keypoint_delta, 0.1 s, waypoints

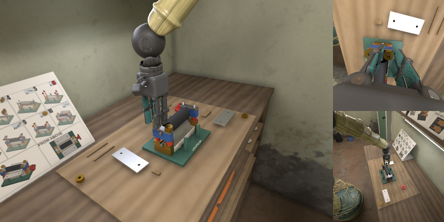R -50 316 525, 0 100 0, -70 0 72, 30. Base. Camera 464, -3 48 87, 100 5 0

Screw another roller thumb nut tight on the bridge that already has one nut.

R499498499501500507501500493 B500500500
